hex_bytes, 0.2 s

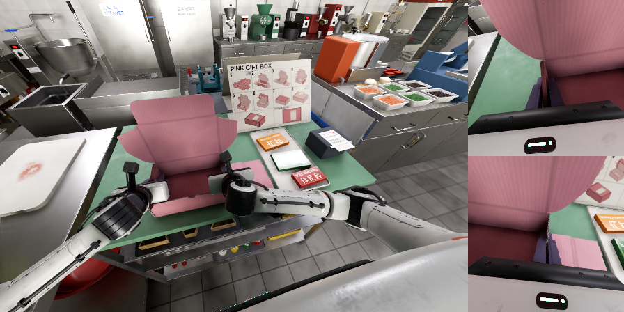R -36 454 380, -19 56 80, 97 0 23, 3. L -269 450 329, -19 59 79, 97 1 23, 15. Base. Head -15 46. Camera 478, 0 72 70, 100 0 0

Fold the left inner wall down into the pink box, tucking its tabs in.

800800800800800800FFF8097FB802800800800E1F800800800800800
